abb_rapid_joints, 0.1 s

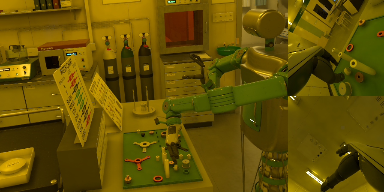R joints 40 70 -81 139 -105 -93 112, 377 -251 347, 93 0 36, -36 0 93, 96, tips 15 -12 123, 21 106 124, 4 106 125. L joints 93 11 -109 71 70 -108 130, 525 185 65, -17 16 -97, -29 -95 -10, 19, tips 15 -23 124, 15 -70 125, 7 -43 75. Torso joints 329. Base. Camera 675 1251 702, -3 -95 -31, -100 6 -8
T_ROB_R: MoveAbsJ [40.4,70.2,-80.5,139.0,-105.4,-92.6,111.5], vmax, fine, tool0;
T_ROB_R: g_MoveTo 96.0;
T_ROB_R: Set_thumb [15.0,-12.1,123.1];
T_ROB_R: Set_index [21.2,105.7,124.2];
T_ROB_R: Set_middle [4.0,106.4,125.3];
T_ROB_L: MoveAbsJ [92.6,11.2,-109.0,71.4,69.5,-108.1,130.2], vmax, fine, tool0;
T_ROB_L: g_MoveTo 18.6;
T_ROB_L: Set_thumb [15.4,-23.3,124.3];
T_ROB_L: Set_index [15.2,-70.4,125.1];
T_ROB_L: Set_middle [6.6,-43.3,74.6];
Set_torso [329.0];
Set_base [0.0,0.0,0.0];

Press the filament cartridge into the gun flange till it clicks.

T_ROB_R: Set_thumb [15.0,-12.0,123.1];
T_ROB_R: Set_index [21.2,105.6,124.3];
T_ROB_R: Set_middle [4.0,106.3,125.3];
T_ROB_L: MoveAbsJ [92.6,11.4,-109.0,71.6,69.4,-108.0,130.2], vmax, fine, tool0;
T_ROB_L: g_MoveTo 18.7;
T_ROB_L: Set_thumb [15.3,-23.5,124.1];
T_ROB_L: Set_index [15.2,-70.5,125.0];
T_ROB_L: Set_middle [6.6,-43.2,74.5];
Set_base [0.1,-0.3,0.0];
